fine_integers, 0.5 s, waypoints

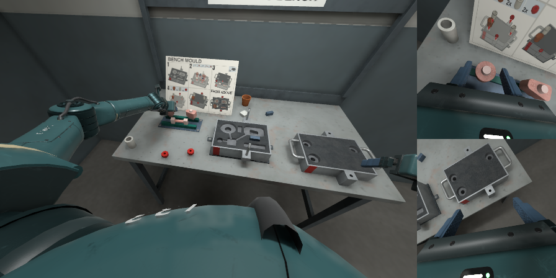R 460 -382 223, 57 -9 -82, -14 -99 1, 110. L 682 456 72, 68 19 -71, 28 -96 1, 62. Base. Camera 104 26 583, 63 22 -74, 33 -95 0
46037,-38198,22293,29402,-2012,9306,11000,68187,45641,7182,-27878,-3996,-11573,6227,0,0,0

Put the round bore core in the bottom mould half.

46051,-38205,22305,29399,-2009,9329,11000,68375,45706,6782,-27871,-4002,-11582,2227,0,1,0
